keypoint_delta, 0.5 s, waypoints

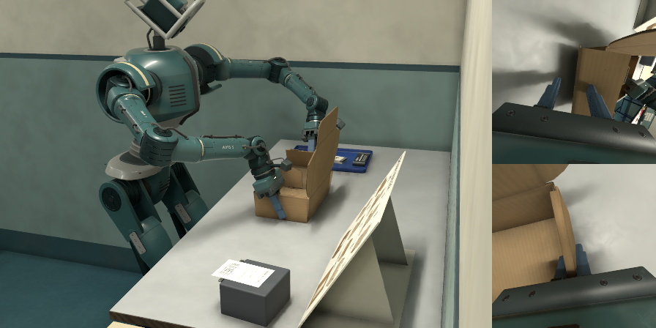R 87 678 1497, 39 91 -17, -38 -1 -92, 9. L 209 622 1784, -11 76 -64, -40 -62 -67, 48. Base. Camera 699, -1 33 94, 100 3 0

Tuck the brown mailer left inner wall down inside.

R500507500496500493503500509 L472495432491488488504509506 B500500500
